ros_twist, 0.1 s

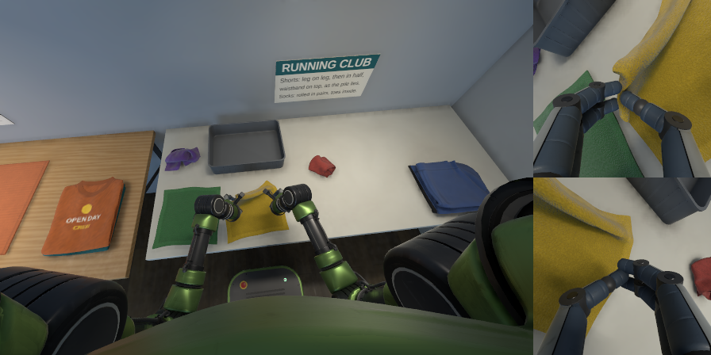R 458 -93 894, 60 0 -80, 60 -67 45, 0, tips 0 -1 141, 12 3 145, -12 3 145. L 454 101 894, 60 0 -80, -60 -67 -44, 0, tips 0 6 141, 12 -9 145, -12 -9 144. Base. Camera 97 -7 1740, 48 -5 -87, -11 -99 0

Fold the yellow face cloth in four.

right_twist: {linear: {x: -0.085, y: 0.003, z: -0.030}, angular: {x: 0.01, y: -0.21, z: 0.00}}
right_gripper: {position: 0.000}
right_thumb: {thumb_x: 0.000, thumb_y: 0.041, thumb_z: -0.025}
right_index: {index_x: 0.000, index_y: -0.030, index_z: -0.017}
right_middle: {middle_x: 0.000, middle_y: -0.030, middle_z: -0.024}
left_twist: {linear: {x: -0.079, y: -0.003, z: -0.027}, angular: {x: 0.01, y: -0.22, z: 0.00}}
left_gripper: {position: 0.000}
left_thumb: {thumb_x: 0.000, thumb_y: 0.000, thumb_z: 0.000}
left_index: {index_x: 0.000, index_y: 0.000, index_z: 0.000}
left_middle: {middle_x: 0.000, middle_y: 0.000, middle_z: 0.000}
cmd_vel: {linear: {x: 0.000, y: 0.000}, angular: {z: 0.00}}
